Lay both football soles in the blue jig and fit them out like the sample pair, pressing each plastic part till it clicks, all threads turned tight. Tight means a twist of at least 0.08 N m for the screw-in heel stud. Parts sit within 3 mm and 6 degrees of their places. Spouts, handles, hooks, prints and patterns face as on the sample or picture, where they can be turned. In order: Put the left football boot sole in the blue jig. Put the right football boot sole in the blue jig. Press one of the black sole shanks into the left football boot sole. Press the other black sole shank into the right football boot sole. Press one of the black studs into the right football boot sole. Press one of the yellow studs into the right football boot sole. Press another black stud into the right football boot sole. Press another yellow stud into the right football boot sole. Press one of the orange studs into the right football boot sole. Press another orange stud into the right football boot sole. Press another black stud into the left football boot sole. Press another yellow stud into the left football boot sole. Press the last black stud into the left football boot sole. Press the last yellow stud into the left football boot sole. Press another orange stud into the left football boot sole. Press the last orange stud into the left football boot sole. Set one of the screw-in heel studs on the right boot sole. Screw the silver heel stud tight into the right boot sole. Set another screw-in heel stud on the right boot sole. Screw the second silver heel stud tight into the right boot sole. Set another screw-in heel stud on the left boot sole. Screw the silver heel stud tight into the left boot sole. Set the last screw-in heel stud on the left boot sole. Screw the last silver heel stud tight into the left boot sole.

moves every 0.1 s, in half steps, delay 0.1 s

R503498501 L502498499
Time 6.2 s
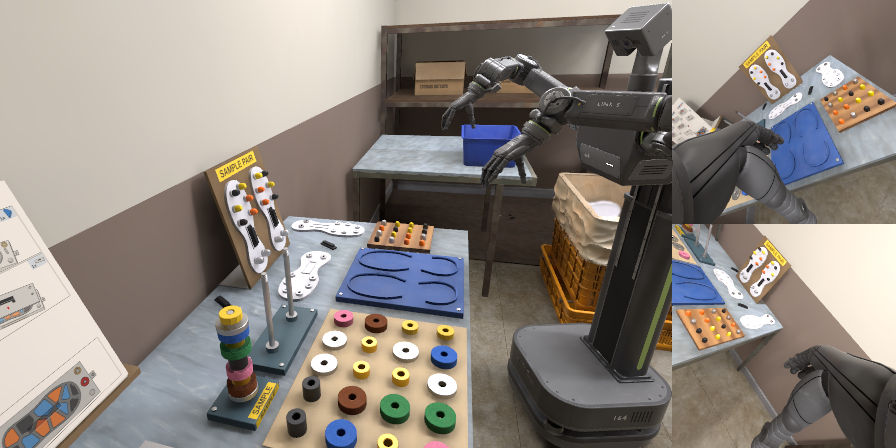C524 R606567611500600500400500498081t513490603i518589604m503590605r489590602l476588586e679525670 L602578492500600500600500503081t513510603i518411604m503410605r489410602l476412586e678535437

L516502491
L536506478
L565512458
L589516439
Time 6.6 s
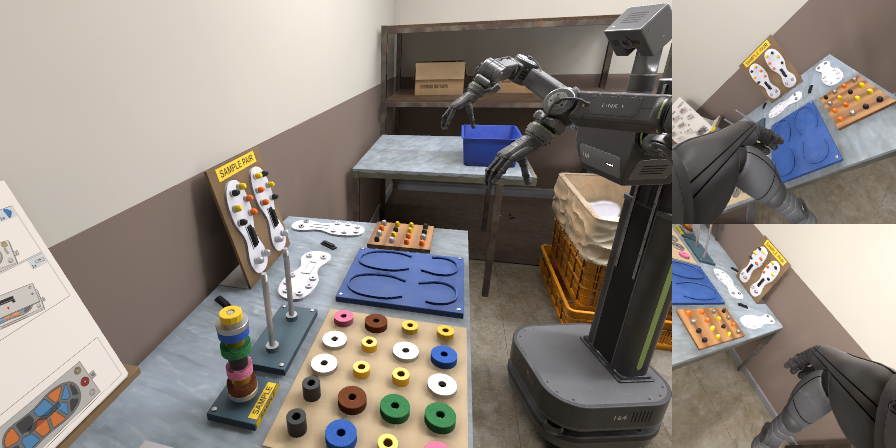C524 R606567611501600500400501498081t513490603i518589604m503590605r489590602l476588586e679525670 L604579490500600500600500503081t513510603i518411604m503410605r489410602l476412586e680536436

L599518432
L596518436500500500500
R502500499 L573514453
L545508474
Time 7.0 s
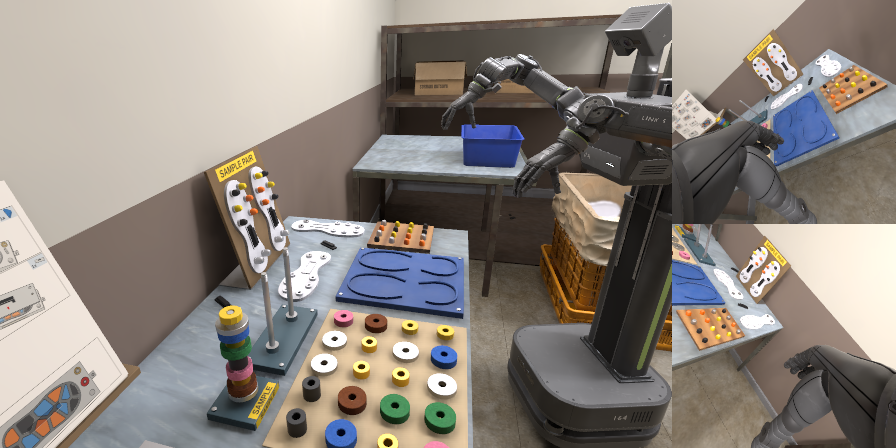C524 R606566611500600500400500498081t513490603i518589604m503590605r489590602l476588586e679525670 L619582480499600500600501503081t513510603i518411604m503410605r489410602l476412586e695546428

hold
hold
hold
hold
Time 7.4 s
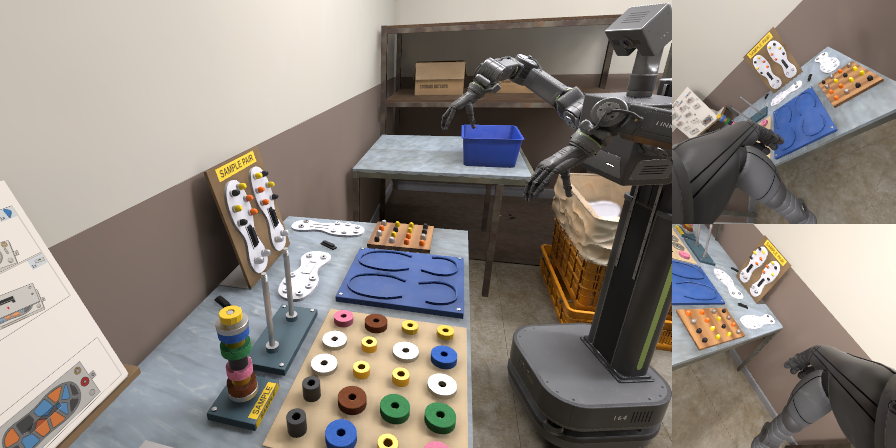C524 R606567611500600500400500498081t513490603i518589604m503590605r489590602l476588586e679525670 L623583478500600500600500502081t513510603i518411604m503410605r489410602l476412586e701551426

hold
hold
L502498499
hold
L504498500
L504498500
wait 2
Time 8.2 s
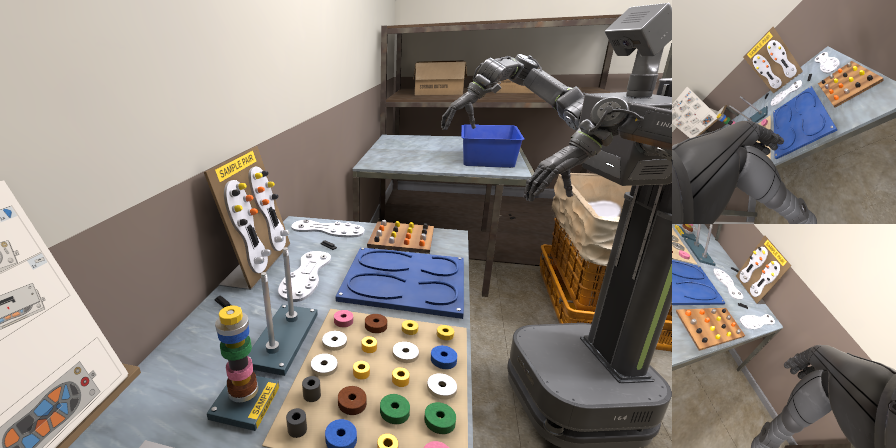C524 R606567611500600500400500498081t513490603i518589604m503590605r489590602l476588586e679525670 L623583478500600500600500503081t513510603i518411604m503410605r489410602l476412586e701551426

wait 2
R500500500498498501500
R496504500496498500500e493514503
R488508499493496499500e487524506
R483512501490494498500e482540510
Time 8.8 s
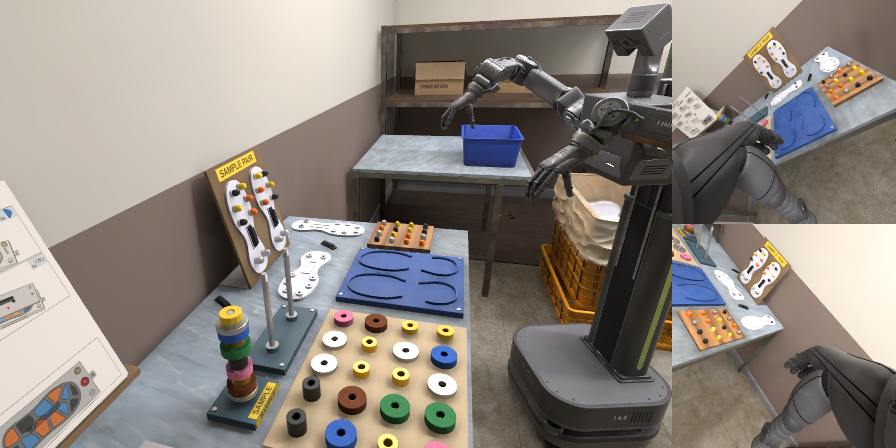C524 R606567611500600499400500497081t513490603i518589604m503590605r489590602l476588586e679526670 L623583477500600500600500502081t513510603i518411604m503410605r489410602l476412586e701551426

R478516505487494499500e482552514
R473520514484494498500e484564518
R470524526480496500500e489574520
R466528541480500500500e497582523
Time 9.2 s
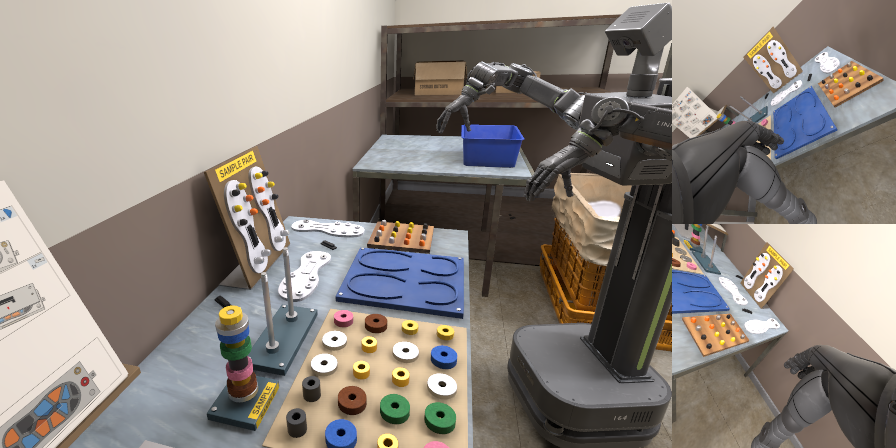C524 R602570611502600492400501493081t513490603i518589604m503590605r489590602l476588586e676533672 L623583477500600500600500502081t513510603i518411604m503410605r489410602l476412586e701551426

R466534561480504500500e506584524
R466540582483508501500e518584525
R472546604486512502500e529584527
R479550627489516500500e541578528
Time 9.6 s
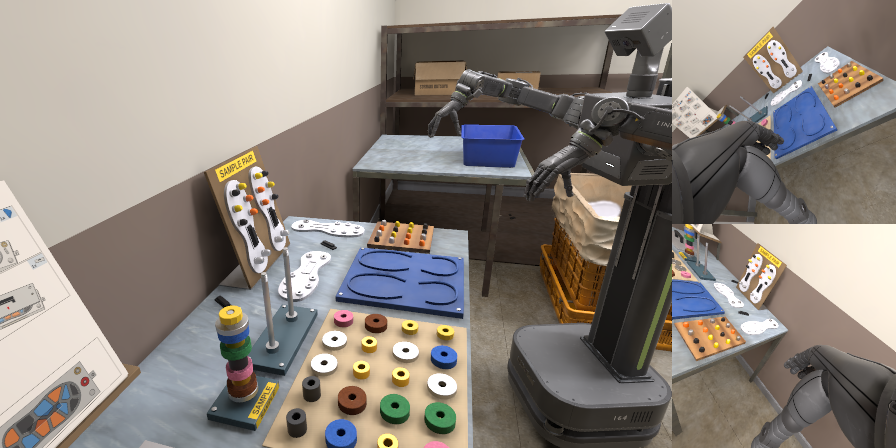C524 R596575621502598481400501495081t513490603i518589604m503590605r489590602l476588586e676546675 L623583477500600500600500502081t513510603i518411604m503410605r489410602l476412586e701551426

R489554645494520501500e551566526 Le498496501
R500554659500524500500e559552524 Le498494501
R512550667506526499500e562538521 Le498494501
R525542670513524499500e563524518
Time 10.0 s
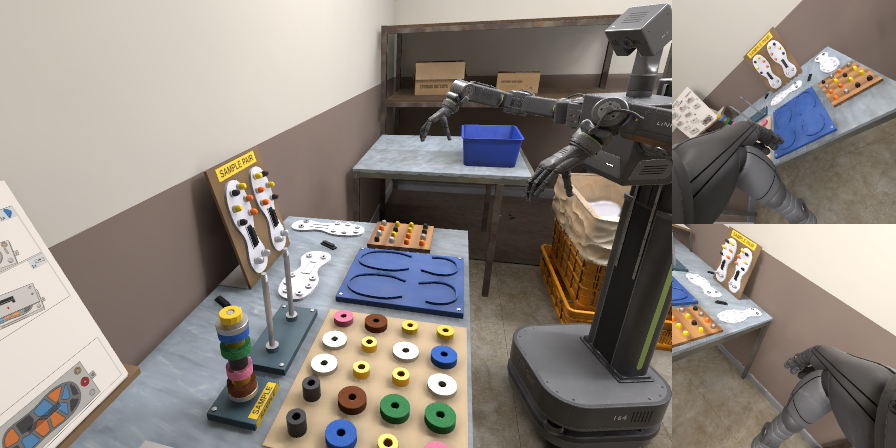C524 R593583643499597477400501506081t513490603i518589604m503590605r489590602l476588586e684558680 L623583478500600500600500502081t513510603i518411604m503410605r489410602l476412586e701551426

R534532666516524497500e562512517 Le497502499
R539522658519522498500e556502513 Le497502499
R540512642521518497500
R539504625523514497500
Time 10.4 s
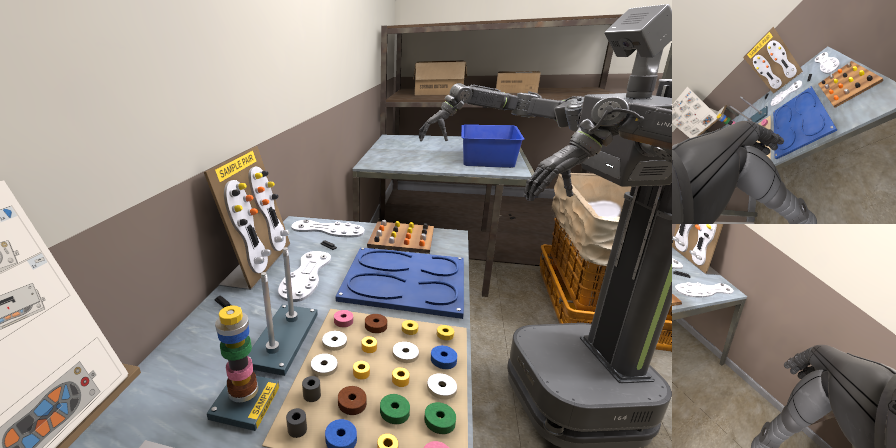C524 R598589670498599485402501519081t513490603i518589604m503590605r489590602l476588586e694560683 L623582478500600500600500503081t513510603i518411604m503410605r489410602l476412586e701551426

R538496606520512496500
R531492587518510496500
R526490565516508497500
R517492545
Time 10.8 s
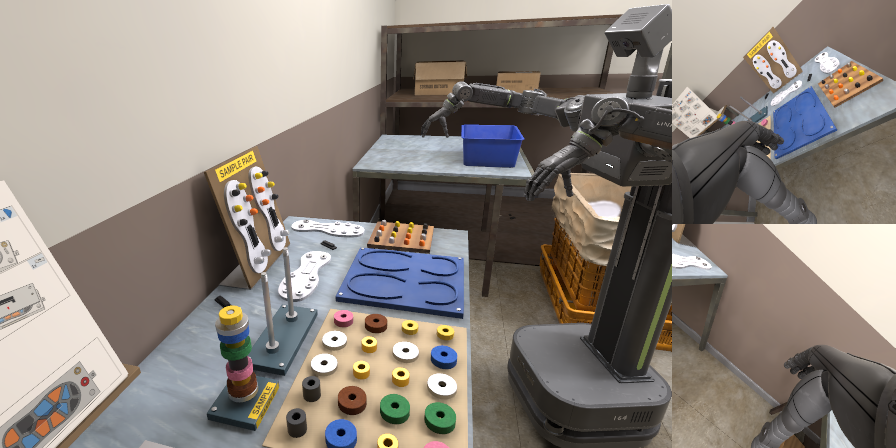C524 R603589687499600496403500525081t513490603i518589604m503590605r489590602l476588586e700558684 L623583478500600500600500503081t513510603i518411604m503410605r489410602l476412586e701551426

R511494526508502499500
hold
hold
hold
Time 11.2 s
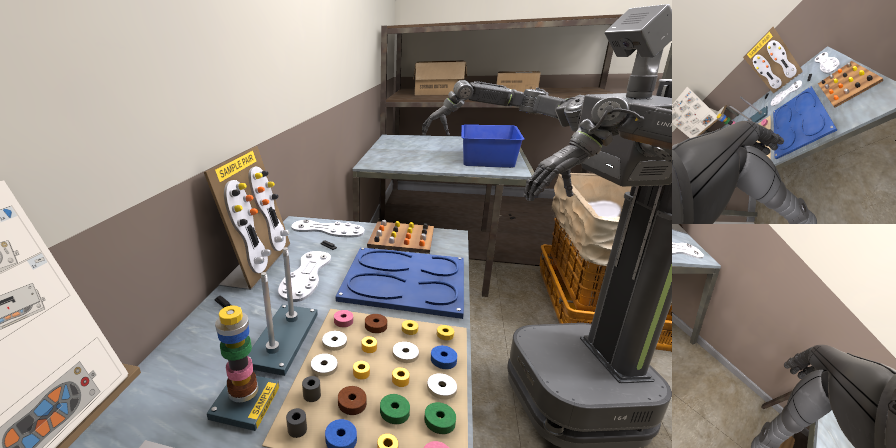C524 R605588692500600500403500526081t513490603i518589604m503590605r489590602l476588586e702557684 L623583478500600500600500503081t513510603i518411604m503410605r489410602l476412586e701551426

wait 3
R504496498e502494499
Re502492499
hold
R504498498
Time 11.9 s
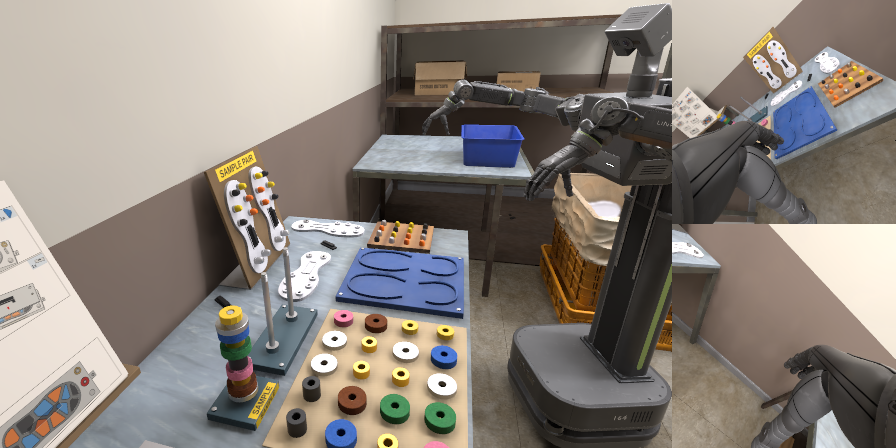C524 R605588692500600500403500526081t513490603i518589604m503590605r489590602l476588586e702557684 L623582478500600500600500502081t513510603i518411604m503410605r489410602l476412586e701550426

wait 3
Rr500495501l500499500
Ri501500500m501500500r500472498l501485506
Ri502500500m502500500r501448478l504459500
Rr502453460l506447479
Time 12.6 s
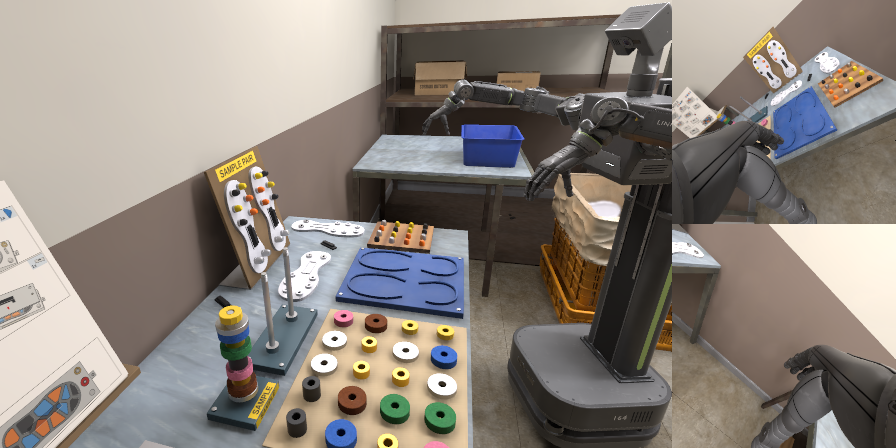C524 R605588692500600500403500526081t513490603i518589604m503590605r489587603l477587586e702556684 L623583478500600500600500503081t513510603i518411604m503410605r489410602l476412586e701550426

Rr501474458l504463462
Rr501493477l501486465
Rr500499493l500500483
Rr500500498l501500497
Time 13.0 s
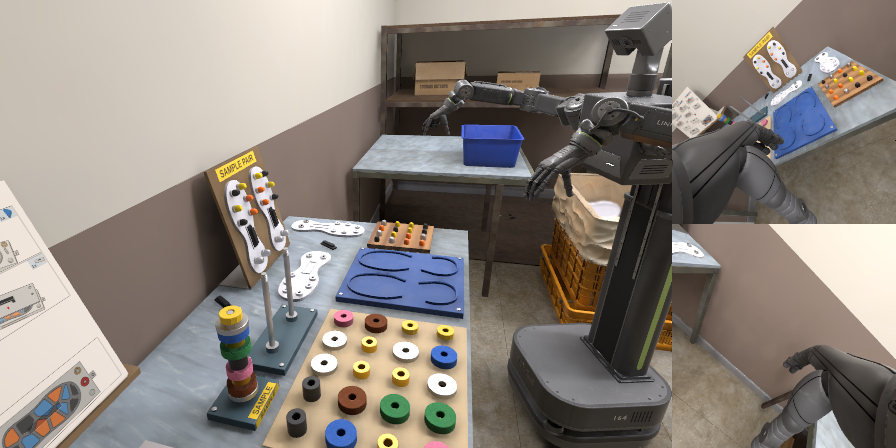C524 R605588692500600500403500526081t513489603i520589604m505590605r491533560l482532556e702556684 L623583478500600500600500503081t513510603i518411604m503410605r489410602l476412586e701550426

Rr500501496l501500498 B501501500
Rr501500498 B502503500
Rr500500498 B505507500
Rl500500499 B509512500
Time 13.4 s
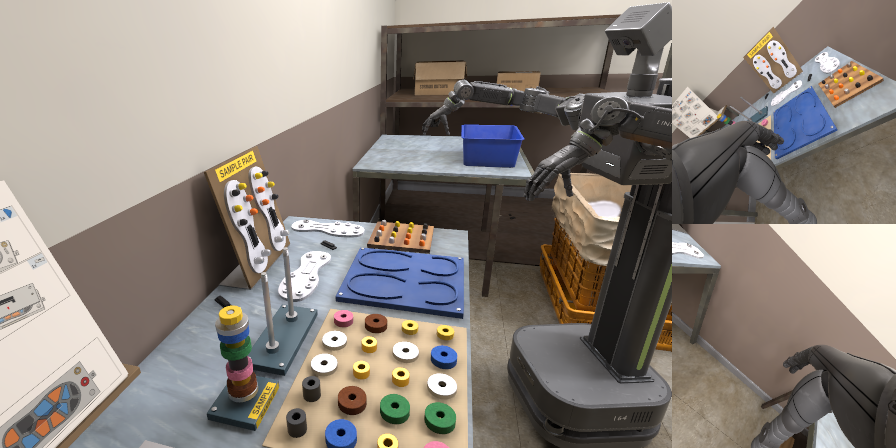C524 R605588692500600500403500526081t513489603i520589604m505590605r492534557l482533551e702556683 L623582477500600500600500502081t513510603i518411604m503410605r489410602l476412586e701550426

B512517500
B514521500
B517525500
B520529499
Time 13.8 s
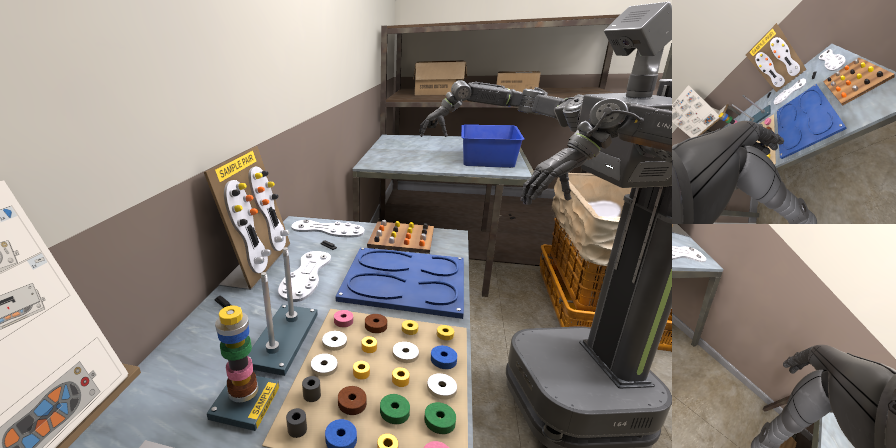C524 R600588685500600500403500526081t513489603i520589604m505590605r491533556l482533550e697556676 L618583470500600500600500503081t513510603i518411604m503410605r489410602l476412586e696550419

B523532499
B526536500
B528540500
B530543500
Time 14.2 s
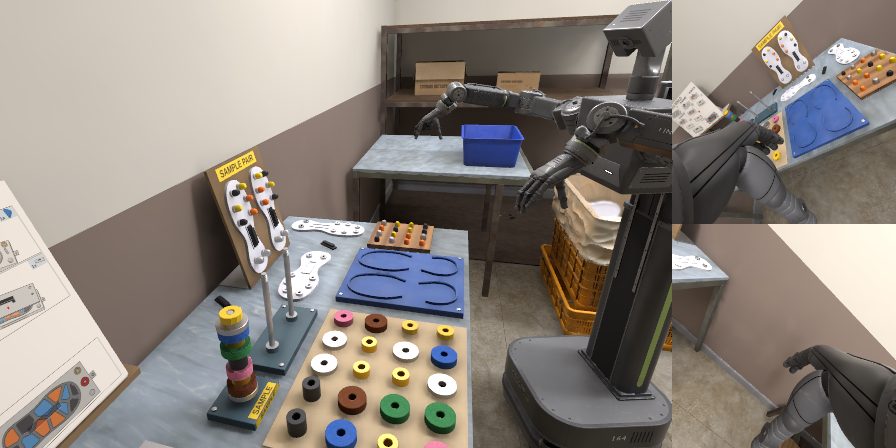C524 R593588673500600500404500526081t513489603i520589604m505590605r491533556l482533550e688556663 L610582459500600500600500502081t513510603i518411604m503410605r489410602l476412586e687550405

B532545499
B534548499
B536551499
B537554500
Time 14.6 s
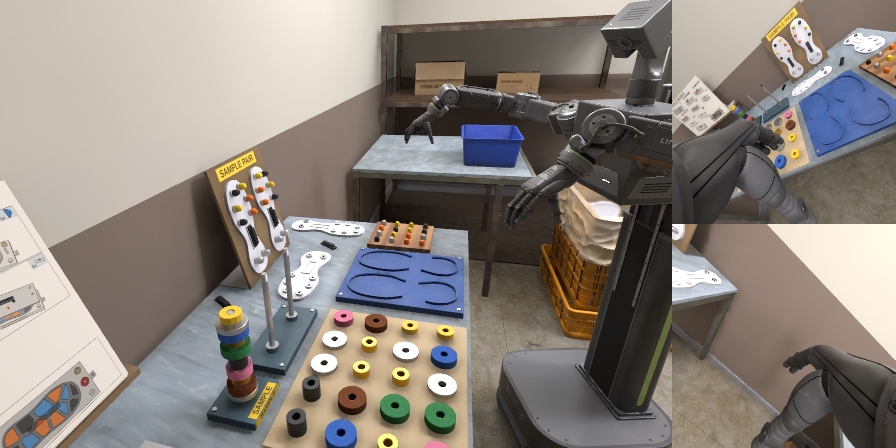C524 R580588654500600500404500527081t513489603i520589604m505590605r491533556l482533550e675556643 L597582440500600500600500502081t513510603i518411604m503410605r489410602l476412586e673550385

B539556500
B540557500
B541558499
B542560499
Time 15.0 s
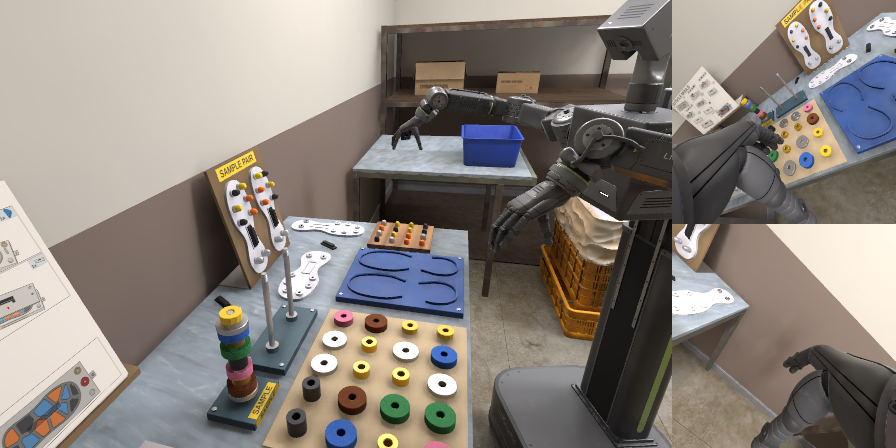C524 R564588630500600500404500527081t513489603i520589604m505590605r491533556l482533550e659556619 L581582416500600500600500502081t513510603i518411604m503410605r489410602l476412586e657550361

B543561499
B543561500
B543561500
B543562499
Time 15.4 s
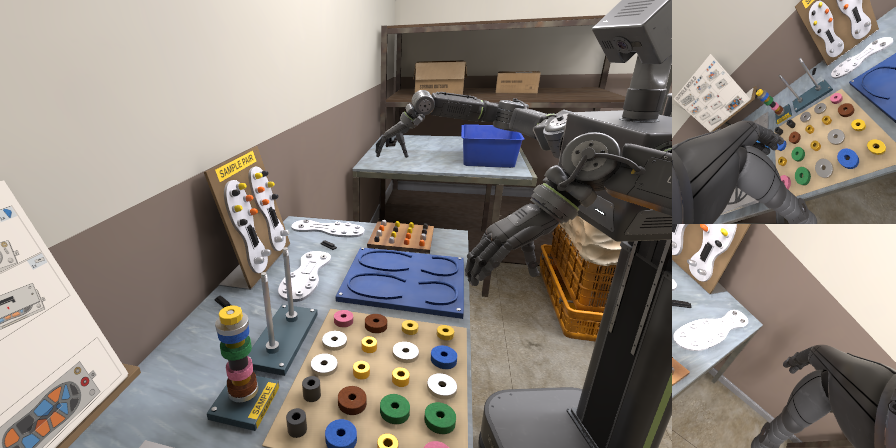C524 R547588604500600500404500527081t513489603i520589604m505590605r491533556l482533550e641556592 L563582390500600500600500502081t513510603i518411604m503410605r489410602l476412586e639550335

B543561499
B542560500
B542559500
B541558499
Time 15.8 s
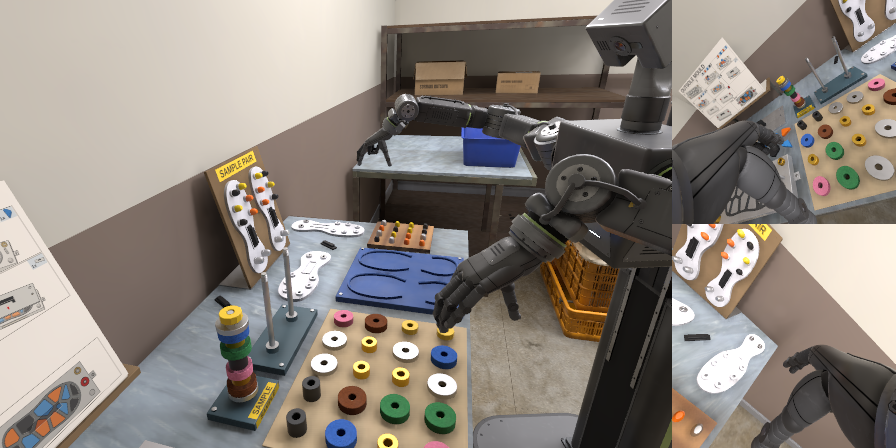C524 R527588574500600500404500527081t513489603i520589604m505590605r491533556l482533550e623556565 L543583360500600500600500502081t513510603i518411604m503410605r489410602l476412586e621550308

B540557499
B538555499
B537553500
B535550500
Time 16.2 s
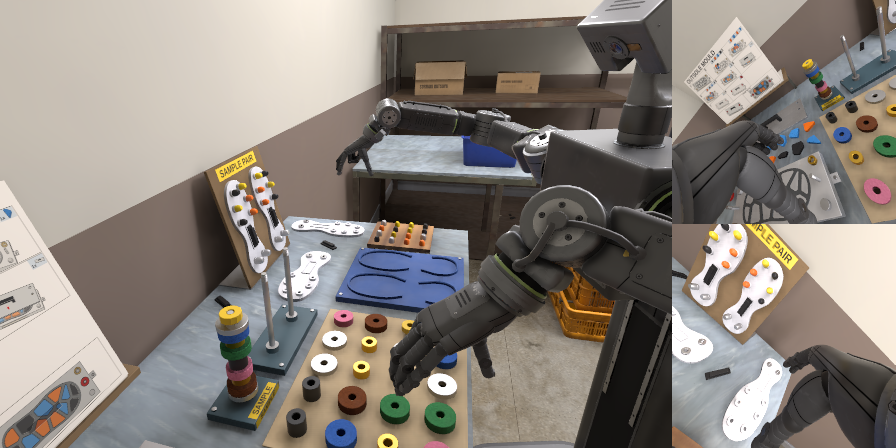C524 R512588552500600500404500527081t513489603i520589604m505590605r491533556l482533550e607556540 L528583338500600500600500502081t513510603i518411604m503410605r489410602l476412586e603550283

B533547500
B531544499
B529542499
B527538499
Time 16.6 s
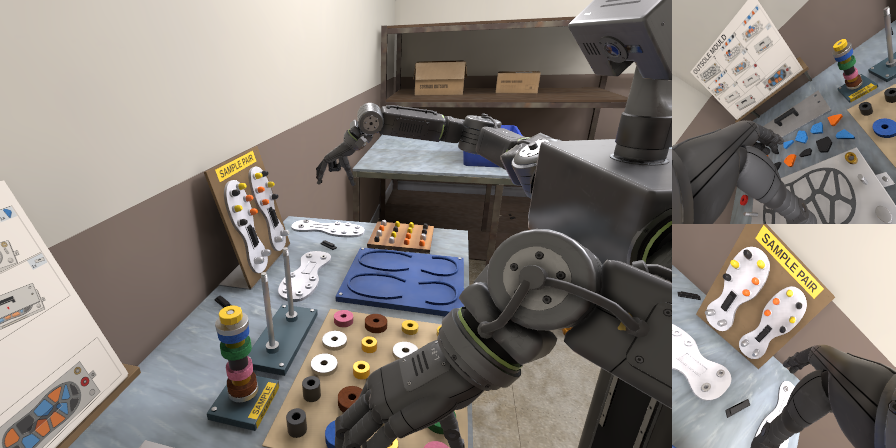C524 R496588528500600500404500527081t513489603i520589604m505590605r491533556l482533550e593556520 L511583314500600500600500501081t513510603i518411604m503410605r489410602l476412586e589550262

B525535500
B522531500
B519527500
B516523500
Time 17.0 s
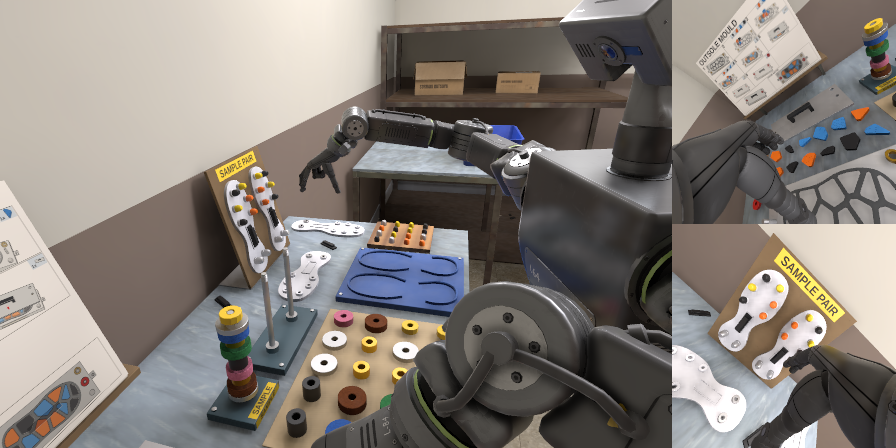C524 R485588513500600500404500527081t513489603i520589604m505590605r491533556l482533550e582556504 L501583299500600500600500501081t513510603i518411604m503410605r489410602l476412586e578550247

B513519500
B510515500
B507510500
B505506500
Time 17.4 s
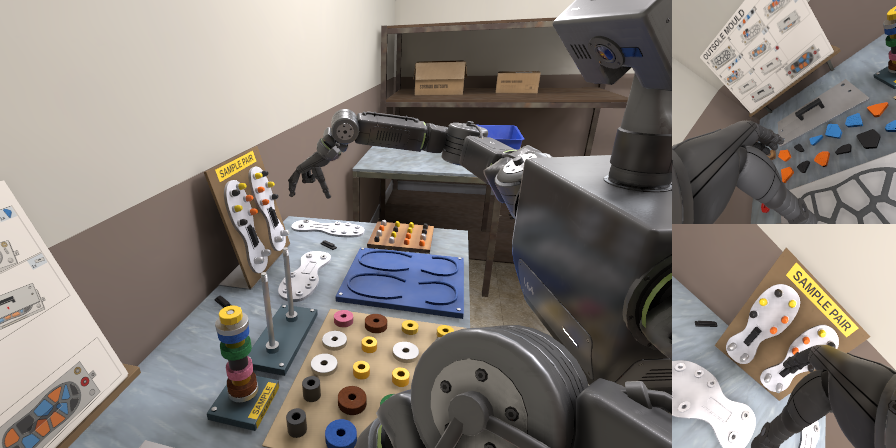C524 R480588504500600500404500527081t513489603i520589604m505590605r491533556l482533550e577556495 L495583290500600500600500501081t513510603i518411604m503410605r489410602l476412586e573550238

hold
hold
hold
hold
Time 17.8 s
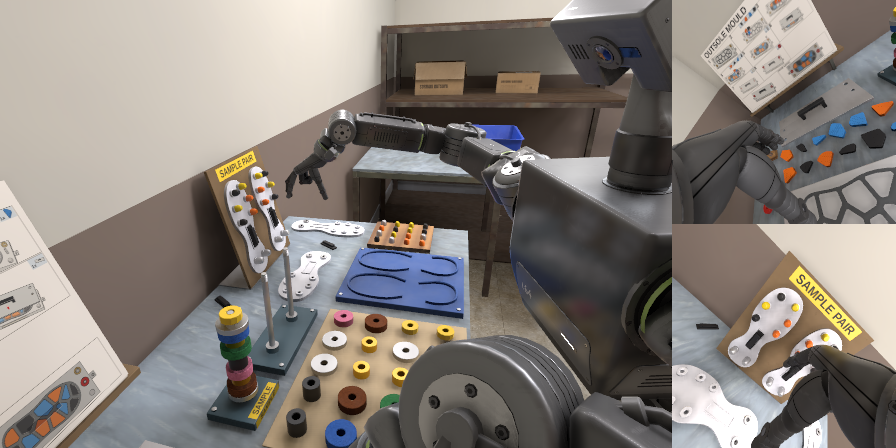C524 R479588503500600500404500527081t513489603i520589604m505590605r491533556l482533550e575556494 L494583289500600500600500501081t513510603i518411604m503410605r489410602l476412586e571550236

hold
R499522494t500501500i500497501m500499500
R498548490t500505501i500492501m500495500
R494586487
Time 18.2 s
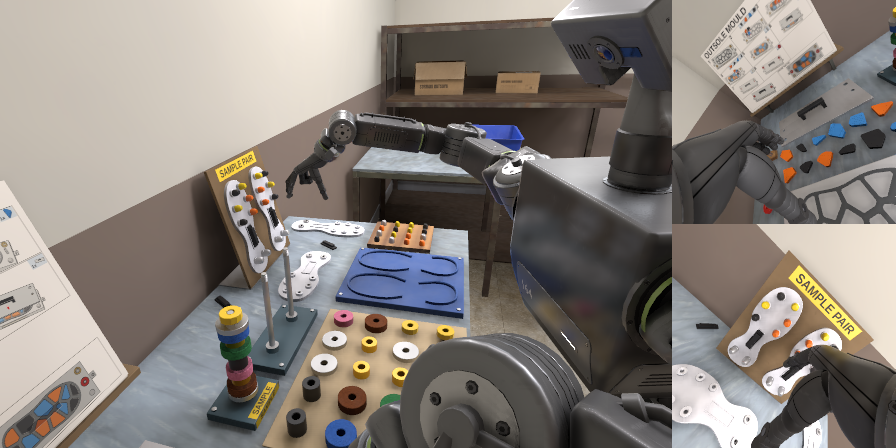C524 R479588503500600500404500527081t513490603i520588604m505589605r491533556l482533550e575556494 L494583289500600500600500501081t513510603i518411604m503410605r489410602l476412586e571550236

R492614482t500508501i500495500m500495500
R491638480500498500500i500498500m500495500
R490648478m500495500
R492644482t500509501i500495500m500495500r500500499l500500499
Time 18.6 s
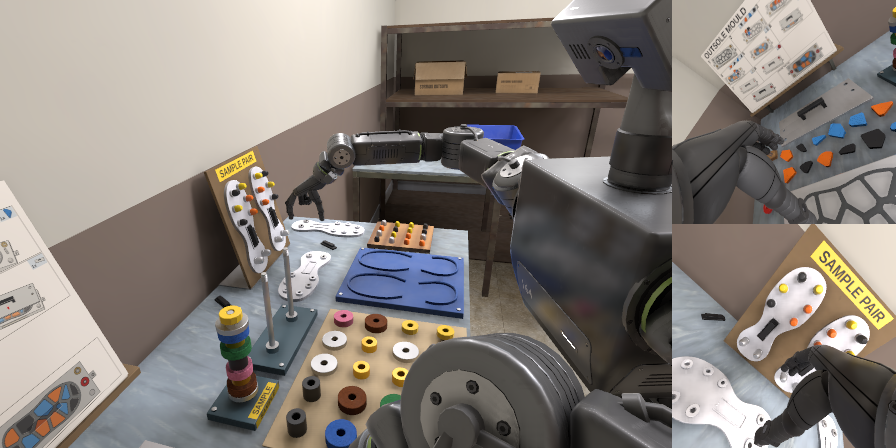C524 R477604501500600500404500527071t513498605i520580605m505583605r491533556l482533550e575558494 L494582289500600500600500501081t513510603i518411604m503410605r489410602l476412586e571550236

R495632485t499500500i500499500m500498500l501500500
R497608488t500499500i500501500l501500500
R501586493l500500501
R502558495
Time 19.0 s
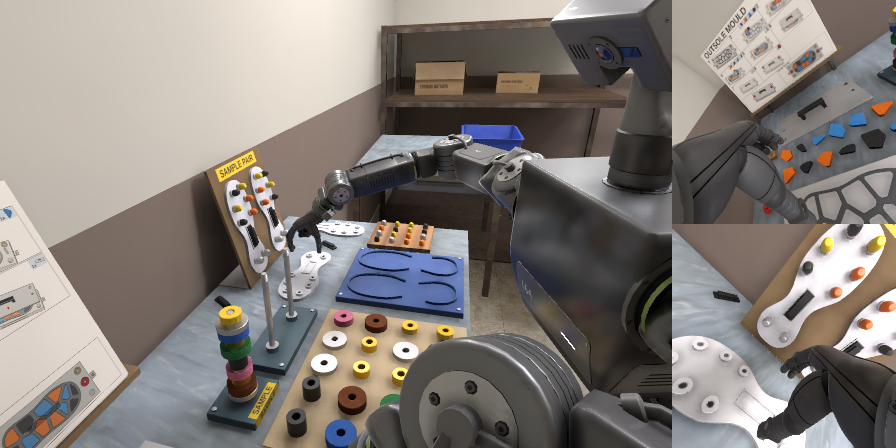C524 R476626498500600500404500527065t512501605i520579605m505579605r492533555l483533550e571563493 L494583289500600500600500501081t513510603i518411604m503410605r489410602l476412586e571550236

R502534499
R502516499
hold
hold
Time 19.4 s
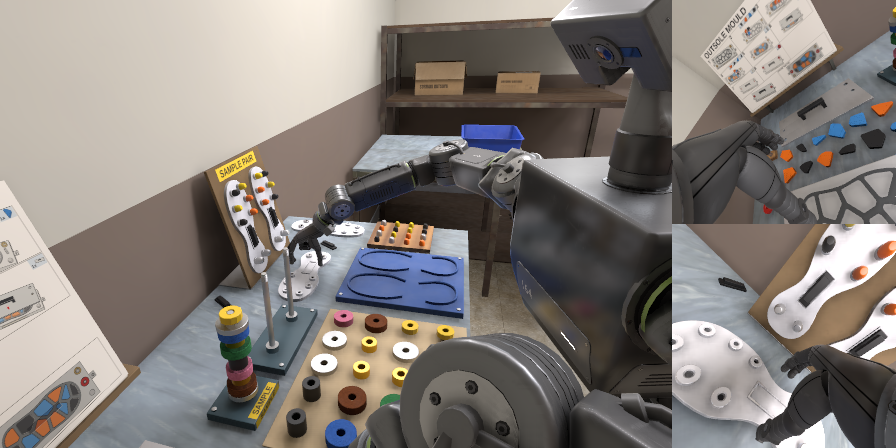C524 R476634498500600500404500527067t513500605i520580605m505579605r492533555l482533550e569566493 L494583289500600500600500501081t513510603i518411604m503410605r489410602l476412586e571550236

hold
hold
R506510504500498500500
R508520508
R508528508
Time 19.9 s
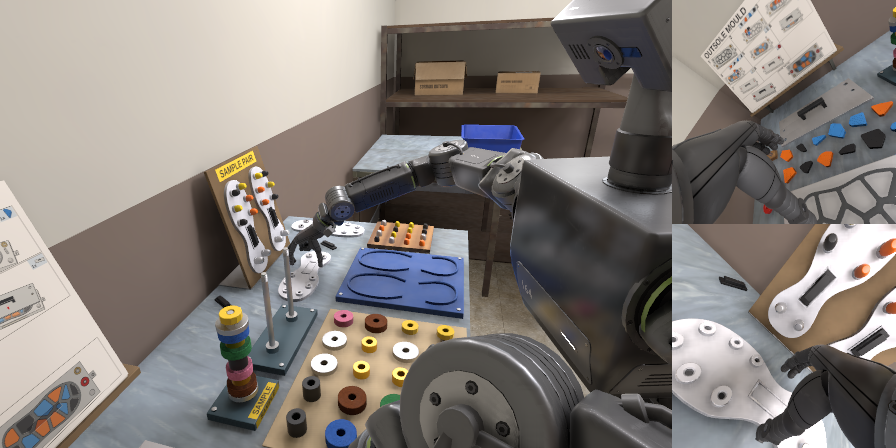C524 R476635498500600500404500526067t513500605i520580605m505579605r492533555l482533550e569566493 L494583289500600500600500501081t513510603i518411604m503410605r489410602l476412586e571550236

R506526504
R504522500
R502516499
hold
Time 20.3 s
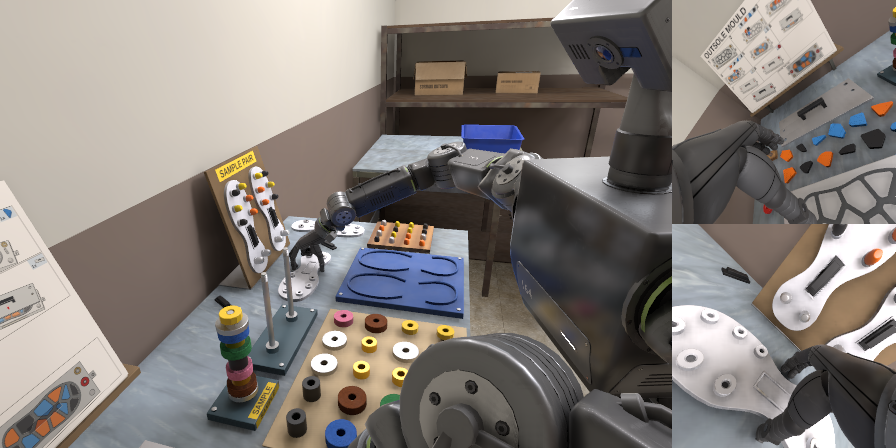C524 R476639499500600500403500526067t513500605i520580605m505579605r492533555l482533550e569567492 L494583289500600500600500501081t513510603i518411604m503410605r489410602l476412586e571550236

hold
Rm500501501
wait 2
R502504499m500499501
R502502499t501515501i500493501m500492500l500500499
Rt502534497i499483500m500483498r500500498l501500498
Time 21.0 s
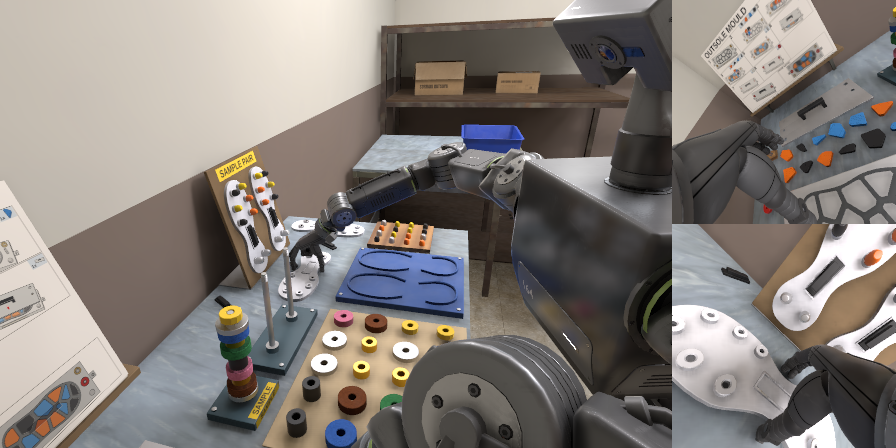C524 R476639499499600501403499526067t512499605i520580605m505579605r492533555l482533550e568568492 L494583288500600500600500501081t513510603i518411604m503410605r489410602l476412586e571550236

Rt504551487i499474498m500474494
R502502499t504550483i499476497m500478494r500500497l501500498
Rt505549481i499474495m499475493l501500498
Rr500500498
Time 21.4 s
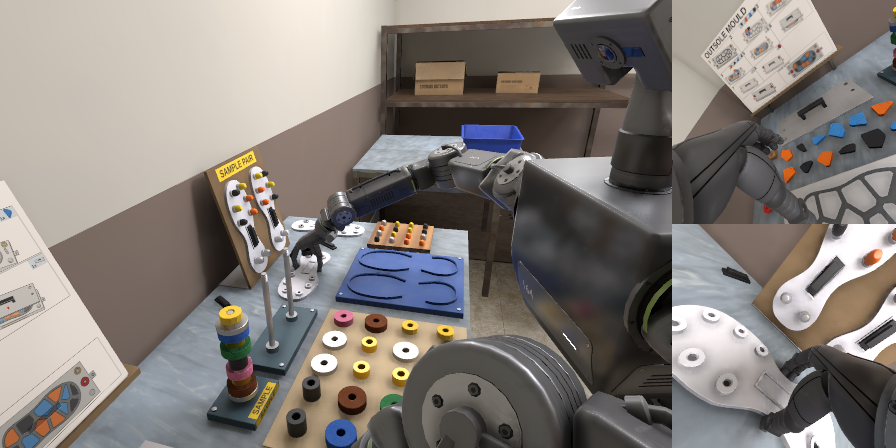C524 R477639499500600500403500526051t513508606i520573606m505572605r492533553l482533548e569568492 L494583289500600500600500501081t513510603i518411604m503410605r489410602l476412586e571550236

Rr500500498l500500498
Ri498474495r500500498l500500498
hold
Rr500501498l500500498
hold
R502498499
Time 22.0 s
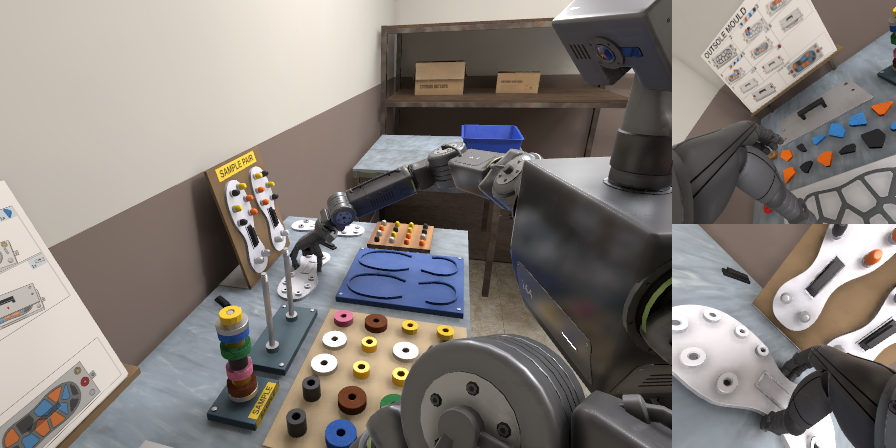C524 R476639499500600500403500526051t513508605i519572606m504571605r492534549l482533545e569568492 L494583289500600500600500501081t513510603i518411604m503410605r489410602l476412586e571550236

R502494499
R503478501500502500500r500501499l500501499
R506454499500506500500
R523430498498518501500
R554414498498534501500
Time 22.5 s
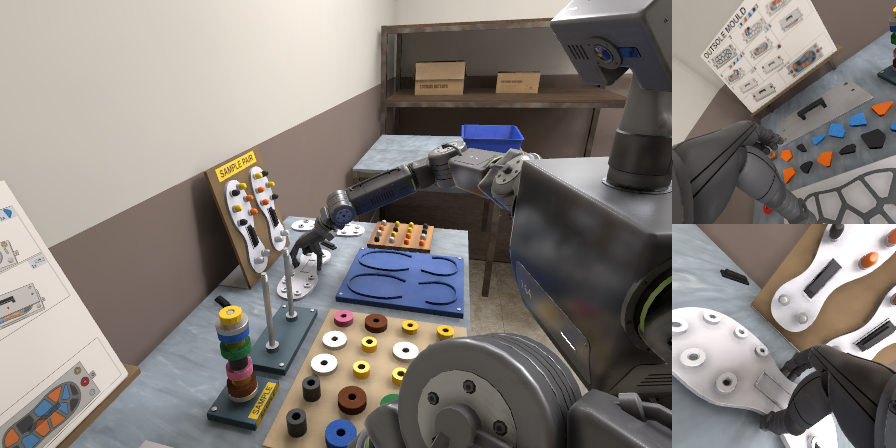C524 R476638499500600500404500526051t513508605i519572606m504571605r492534548l482533544e569566493 L493583289500600500600500501081t513510603i518411604m503410605r489410602l476412586e571550236

R582420497498550501500t504548481r500501499l500501499
R603440496498562501500
R611462495497566503500
R616480495497568503500e566442495
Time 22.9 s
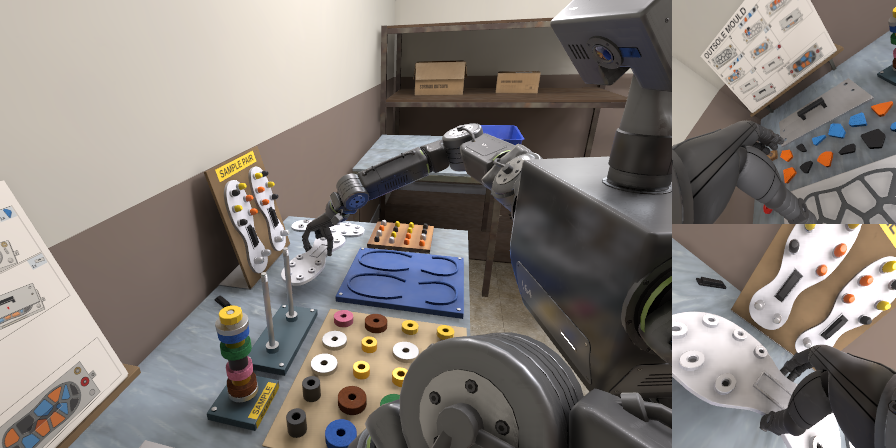C524 R487625499500600499412500548051t513508605i519572606m504571605r492536547l482535543e579556494 L494582289500600500600500501081t513510603i518411604m503410605r489410602l476412586e571550236

R616490495497568503500e558450492
R616494495496570502500
R613496494496570502500
R613496494498570501500
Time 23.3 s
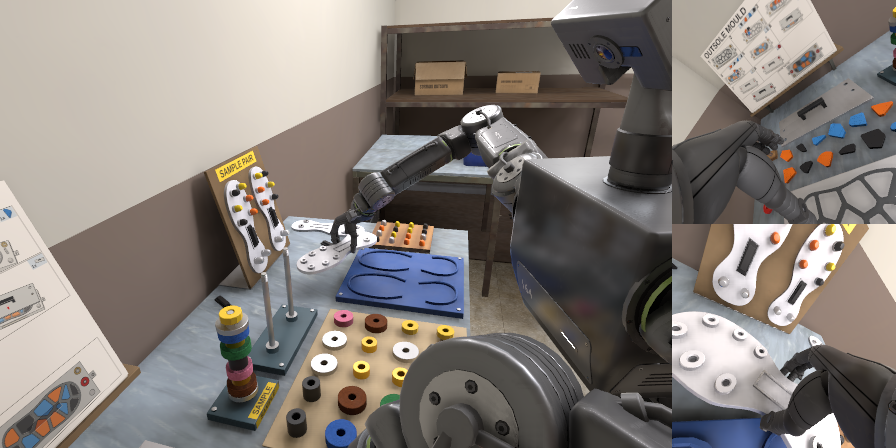C524 R505623498497600499436499577051t513508605i519572606m504571605r492536547l482535542e589546493 L494582289500600500600500501081t513510603i518411604m503410605r489410602l476412586e571550236

R613496494499568503500
R614496496499568503500
R618496496499568503500t503548481
R620498495498570501500
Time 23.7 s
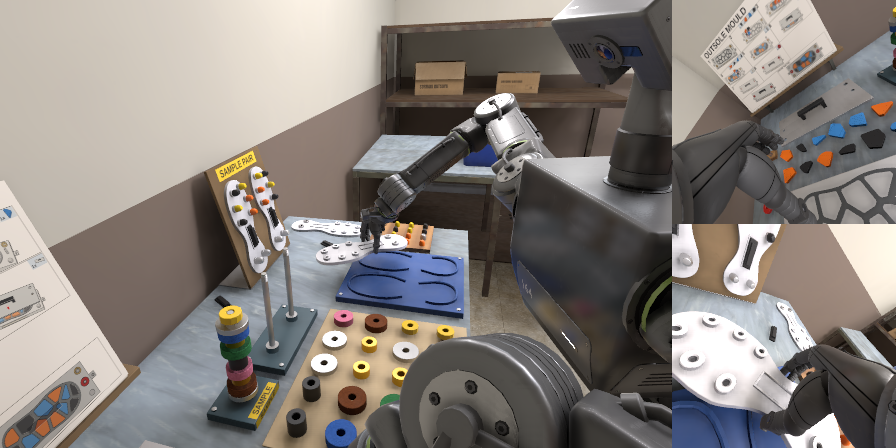C524 R520623497496600499465499593051t513508605i519572606m504571605r492536547l482535542e595540491 L494583289500600500600500501081t513510603i518411604m503410605r489410602l476412586e571550236

R622504494498568501500e526458480
R622514494500566500500
R609528494500556500500
R581540495500544500500
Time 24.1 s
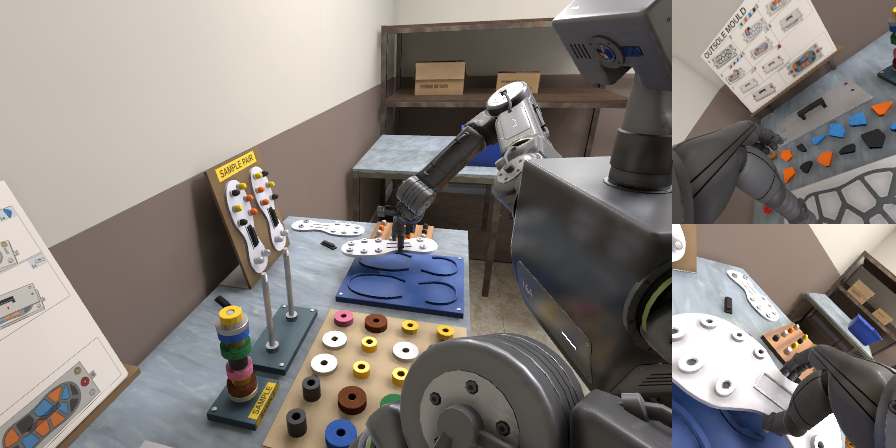C524 R539623497494600500501500600051t511508605i519572606m504571605r492536547l482535542e601534488 L494583289500600500600500501081t513510603i518411604m503410605r489410602l476412586e571550236

R551542497500528500500
R528534499
R513522499500506500500
hold
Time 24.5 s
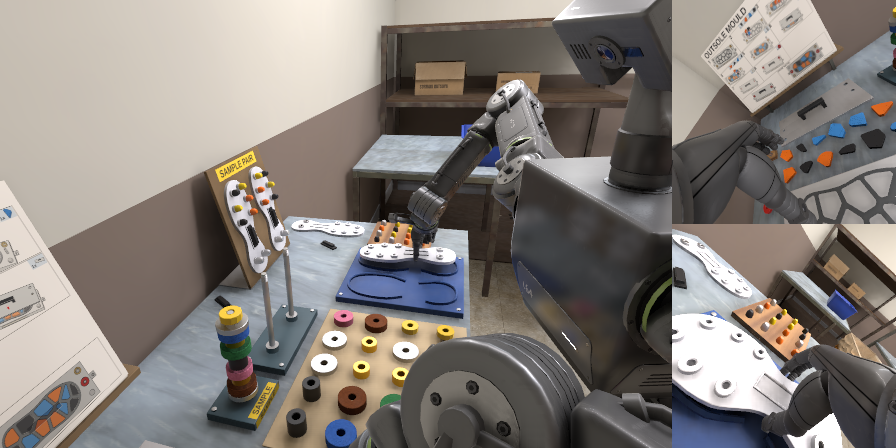C524 R551629496494600502525500597051t511508605i519572606m504571605r492536547l482535542e600534488 L494582289500600500600500501081t513510603i518411604m503410605r489410602l476412586e571550236

hold
hold
hold
hold
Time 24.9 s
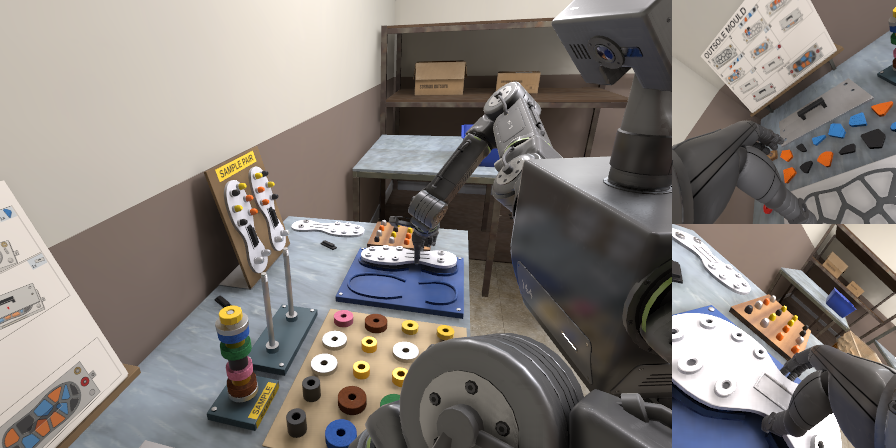C524 R552631496494600502526500597051t511508605i519572606m504571605r492536547l482535542e600535489 L494583289500600500600500501081t513510603i518411604m503410605r489410602l476412586e571550236

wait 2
R502502499502504499500
R501506497501506497500
R501510497
R499512498
R502510499
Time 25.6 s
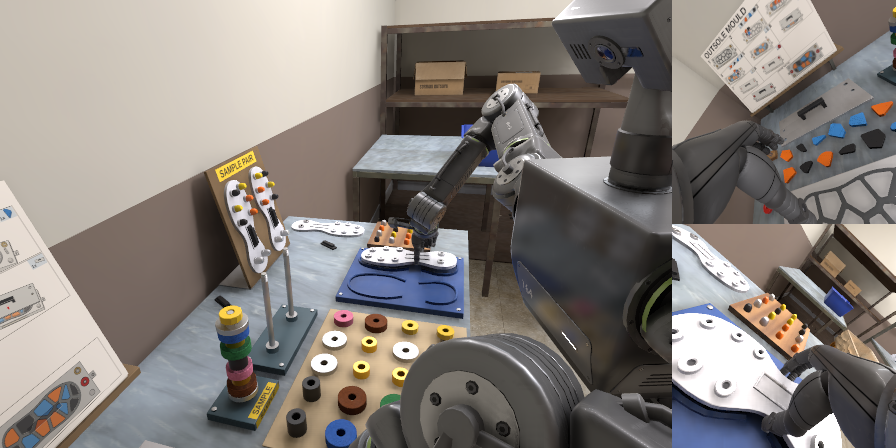C524 R552632496495600502527499596051t511508605i519572606m504571605r492536547l482535542e598537490 L494583289500600500600500501081t513510603i518411604m503410605r489410602l476412586e571550236

R502510499
R500508500501500502500
R498506501502500504500
R498506501
